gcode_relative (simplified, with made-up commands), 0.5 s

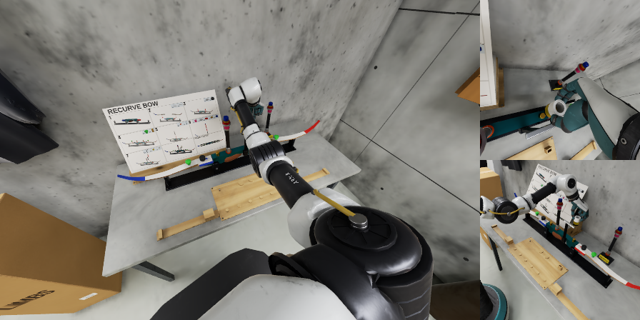R 620 -504 283, -4 6 -100, 61 -79 -7, 28, tips 15 25 124, 23 68 125, 6 68 125, -10 43 56, -22 42 51. Base. Head -34 47. Camera 59 -50 756, 56 -38 -73, -57 -82 0

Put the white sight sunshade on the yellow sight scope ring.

G91 G1 X0.4 Y0.4 Z-0.9 A0.0 B0.0 C0.0 S37.5
M100 (thumb) -1.2 -18.5 3.8
M100 (index) 0.4 11.8 1.8
M100 (middle) 0.0 11.0 2.2
M100 (ring) 0.3 0.2 1.0
M100 (little) -0.4 0.0 1.1
